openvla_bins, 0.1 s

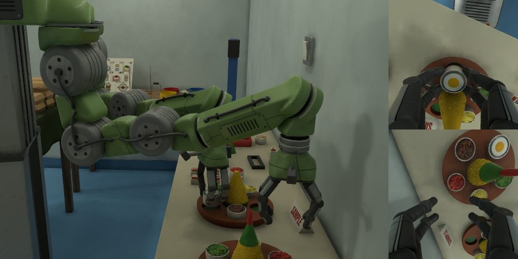R 198 184 817, -1 96 27, -97 -7 22, 60, tips 18 -38 147, 18 39 146, -18 39 146, -18 -38 146. L 49 177 1046, -1 96 27, -28 -27 92, 31, tips 19 24 146, 18 -23 146, -18 -23 146, -18 24 146. Base. Camera 514, 1 -96 -28

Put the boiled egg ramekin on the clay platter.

128 128 128 128 128 128 122 128 128 128 128 128 128 128 128 128 128 128 128 128 131 129 128 128 128 33 128 128 128 128 128 128 128 128 128 128 128 128 128 128 128
